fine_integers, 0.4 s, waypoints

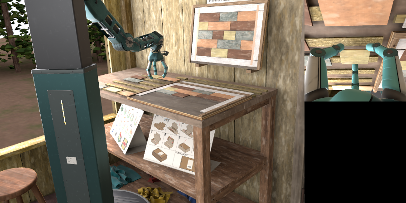R 601 -157 53, 1 0 -100, -89 -45 -1, 67, tips 0 -41 152, 35 20 152, -38 22 153. Base. Camera -1157 -704 452, 91 31 -29, 30 -95 -8
60103,-15668,5278,-26705,16467,-220,6655,0,-4067,15226,3465,2000,15240,-3814,2202,15260,0,0,0

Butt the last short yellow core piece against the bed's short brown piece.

46931,-26073,5409,-26838,16372,-548,5187,0,-3789,15184,3053,1809,15178,-3030,1811,15162,-6,0,3
